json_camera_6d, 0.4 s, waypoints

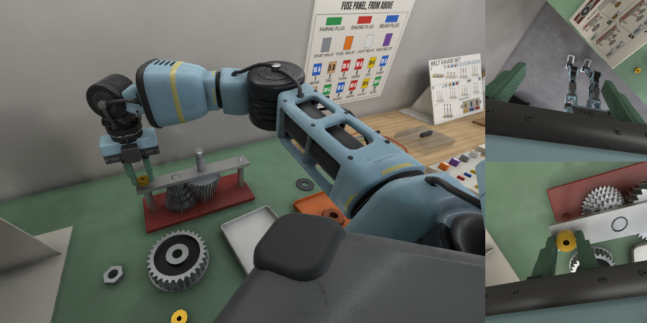R -249 41 562, 0 80 60, 92 -23 31, 27. L -415 141 -29, 0 81 58, 59 -47 65, 110. Base. Head -54 36. Camera 497, 0 -81 -58
{"right": {"position": [-0.249, 0.041, 0.562], "rotation": [-0.382, -0.549, 0.743, 0.924, -0.229, 0.306], "gripper": 0.027}, "left": {"position": [-0.415, 0.141, -0.029], "rotation": [-0.805, -0.347, 0.480, 0.593, -0.470, 0.654], "gripper": 0.110}, "base": [0.000, 0.000, 0.000], "head": [-0.937, 0.624]}

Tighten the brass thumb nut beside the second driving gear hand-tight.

{"right": {"position": [-0.249, 0.041, 0.562], "rotation": [0.480, -0.521, 0.706, 0.877, 0.287, -0.385], "gripper": 0.000}, "left": {"position": [-0.416, 0.142, -0.030], "rotation": [-0.806, -0.346, 0.481, 0.592, -0.470, 0.654], "gripper": 0.110}, "base": [0.000, 0.000, 0.000], "head": [-0.921, 0.622]}
